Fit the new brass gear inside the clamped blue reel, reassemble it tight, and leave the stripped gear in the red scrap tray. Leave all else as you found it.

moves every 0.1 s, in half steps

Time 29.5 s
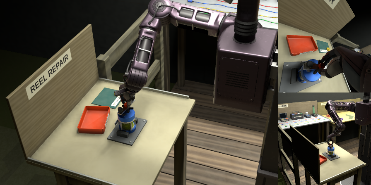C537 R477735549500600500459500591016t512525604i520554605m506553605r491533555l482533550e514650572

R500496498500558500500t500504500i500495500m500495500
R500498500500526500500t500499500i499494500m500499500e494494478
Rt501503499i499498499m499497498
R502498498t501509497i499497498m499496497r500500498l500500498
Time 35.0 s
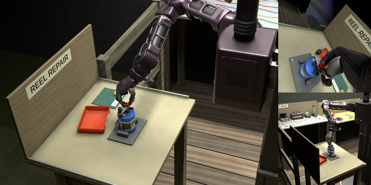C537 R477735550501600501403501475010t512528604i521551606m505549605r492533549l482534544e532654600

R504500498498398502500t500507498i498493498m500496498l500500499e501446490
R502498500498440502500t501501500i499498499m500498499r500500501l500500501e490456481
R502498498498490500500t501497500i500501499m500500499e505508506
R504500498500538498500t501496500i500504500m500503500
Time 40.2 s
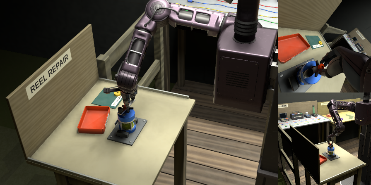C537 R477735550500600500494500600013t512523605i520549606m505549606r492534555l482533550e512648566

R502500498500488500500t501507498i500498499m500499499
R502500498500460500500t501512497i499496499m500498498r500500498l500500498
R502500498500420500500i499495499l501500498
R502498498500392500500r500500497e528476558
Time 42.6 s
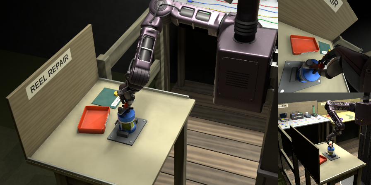C537 R477735550500600499461501592018t513524604i520554605m505555605r492534555l482532549e516652577

R500496498502592500500t500503500i500495500m500496500e470472414
R502496498502554502500i500495500m500496500
R502498500500524500500t500498500i500494500m500496500
Ri500500499m500495500
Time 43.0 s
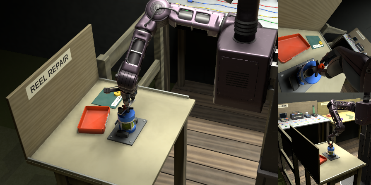C537 R477735550500600500494500600014t513524604i520550606m505551605r492534556l482532550e512649566

R502500498500502500500m500495500
Rm500495500
Rt500502500i499498500m500500499
R502498498500496500500t500506499i499496499m500499498r500500498l501501499
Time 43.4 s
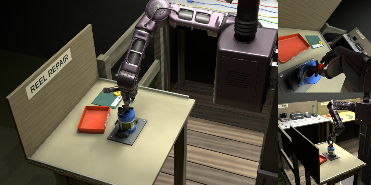C537 R478735550500600500495500600013t513523604i520550605m505548605r492534556l482532550e512649566

R500500498500490500500l501501498
R500500496500470500500m500498499r500500497
R500500496500430500500t501505499i500496499m500498499l500500498
R502498498500398500500t501506499m500497499r500500498l500500498
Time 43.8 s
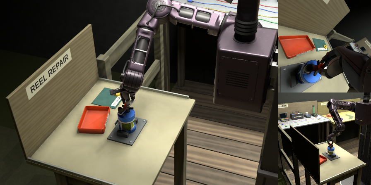C537 R477735550500600500463500593011t513525604i520550605m505548605r492534553l482533547e513647568

R504500498500382500500i499495499r500500498e535494577
R504500496500380500500t500507498m500496499r500500498l500500498e551526610
R502500496500380500500t500507498i498493498r499500498e564544621
R502500496498380500500t500507498m500495498r499500498l500501498e575550615
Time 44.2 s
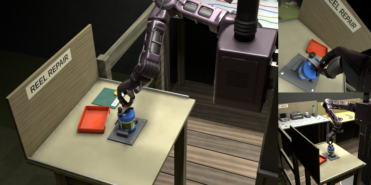C537 R477735550501600500407500535010t513526604i520550606m505548605r492534550l482533545e522649587

R504500496500380500500r500500498e578544599
R504500498500382500500r500501498l500501498e565524570
R506502495500382498500i499492497
R506500495498398500500t500504499i499494498m500496498e501446490
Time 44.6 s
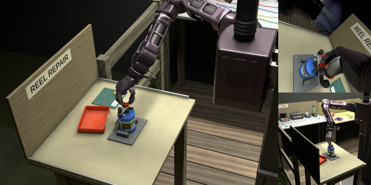C537 R477735550501600501410501456010t513527604i521551606m505550605r492534548l482534543e533652601

R504500498498440500500t500501500i500499500m500498500r500499501l500500501
R504500498498490500500t501498500i499502500m500501500e507512509
R506502497500540498500t501496500i500504500m500503500
R504502500500572498500t501495500i500505500m500504500
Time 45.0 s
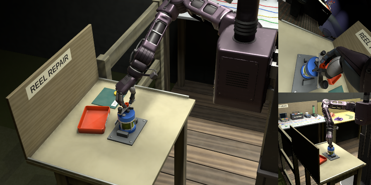C537 R478735549501600500410501456017t513524604i520553606m505554606r492533549l482534544e534652602

R500500502500596500500t501498500i500504500m500502499e505576512
R498500498500610502500
R498500496500620502500t500502500e450530455
R500500496500624500500t500501500i500502500m500503500r500500501l500500501e427494429
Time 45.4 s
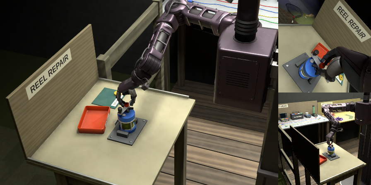C537 R478735549500600499404501528020t513523604i520556606m505554605r492533549l482534544e531664600

R500500498502622500500t499500500r500500503l501498502
R500498498502622500500t499499500i500501499l500499502e416426379
R500498500502624500500t499503501i500493500m500495500r500501505l501499505e425416366
R498494502504626500500i500494500m500495500e444430371
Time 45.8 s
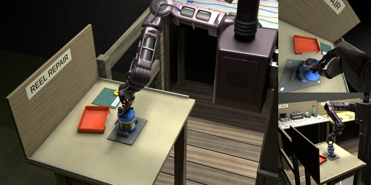C537 R477735549500600499455501589018t512524604i520555606m505555605r492534554l482533548e516653579

R500496498504604500500m500495500e465466403
R502496498502566502500t500505500i500494500m500495500r500500501l500500501e480484440
R502498500502530502500t501500500i500494500m500495500
R502498500500510500500t501502500i499498500m500499500
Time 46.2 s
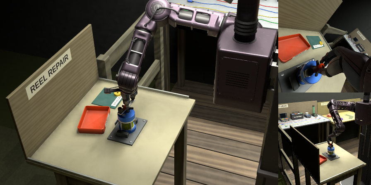C537 R477735550500600500494500600012t512524605i521550606m505550606r492534555l482533550e512648566

R502500500500498498500t501508498i499498499m500499499
R502500498500490498500t502514496i499497498m500498498r500500497l500500498
R502500498502464500500t502514496i499495498m500496498
R500498500500424502500t502513496i499493498m500495498l501500498
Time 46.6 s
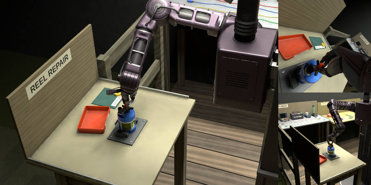C537 R477735549500600501477500597010t512527605i520551606m505550605r492534553l482533548e512648566

R502498500500394500500t501511497m500496499r500500498l501501498e525476552
R502498500500382498500t501512497r500500498e538502589
R502500498500380498500r500500498l500500498e553526614
R502500498498378500500t501512496i498493497m500496498r500500498l500500498e570544628
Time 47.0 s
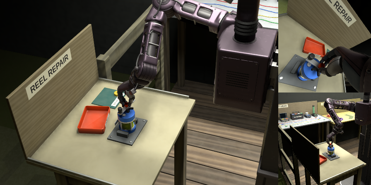C537 R477735549501600501414501551010t512527605i521551606m505550605r492534551l483533546e519647582

R502498498498380500500r500500498e580550619
R502498500498380500500e577542595
R502500498498380500500m499494498r500501498l500500498e560518563
R504502496498382500500
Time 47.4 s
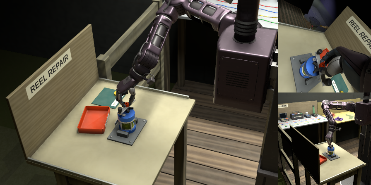C537 R478735550501600501404502471010t512529604i521552606m505551606r492534549l482534544e532654600

R502498496498404502500t501509497i498491497m500494497l500501499e497442484
R500492498498448502500e490456481
R500490498r499501499e497482492
Rt501509498i498493498m500495498l500501499
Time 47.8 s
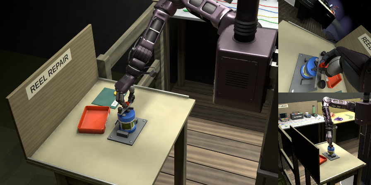C537 R477734550500600500419500441010t512528604i521551605m505550605r492535548l482534543e532646598

Rt501508498
Rt502509498
Rt502510497i498492497m500494497
R502498498
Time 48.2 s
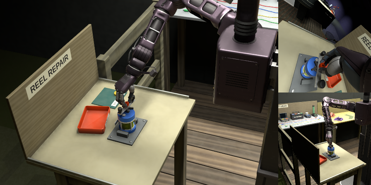C537 R477734550500600500419500441010t512528605i520551606m505550605r491536547l482535543e532646598

R502488498
R502476496500502500500t501511497
R501468490500506500500m500495498e511490507
R498466482500512500500e516510519
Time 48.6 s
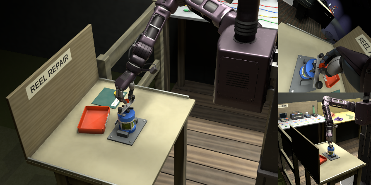C537 R478729549500600500417500444010t512527605i520551605m505550605r491536547l482535543e533644598

R494476462500520500500e503536514
R492490440500528500500e484548498
R489498421500534500500
R486498413500536502500
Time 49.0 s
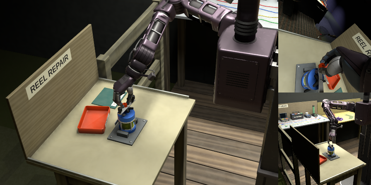C537 R476727537501600500408501461010t512527605i520551605m505550605r491536547l482535543e530652598

R486504413500538502500
R489512421500540500500
R492524432500540500500
R493534444500538500500e456538436
